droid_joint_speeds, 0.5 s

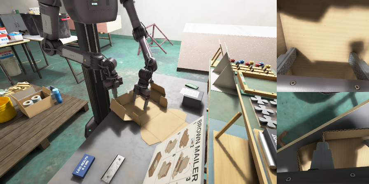R joints -14 13 -28 100 -7 -77 41, 333 -103 85, 9 -1 -100, 5 100 0, 0. L joints 23 6 -43 51 -46 -46 -14, 433 13 17, -1 -23 -97, 100 -5 0, 100. Torso joints 938. Base. Camera 951 -504 605, -59 58 -56, 70 71 0

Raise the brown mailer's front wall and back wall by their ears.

[0.13, -0.17, 0.17, -0.13, -0.11, -0.13, -0.11, 1.00, 0.00, 0.00, 0.00, 0.00, 0.00, 0.00, 0.00, 0.09, 0.000, 0.000, 0.000, 0.000]
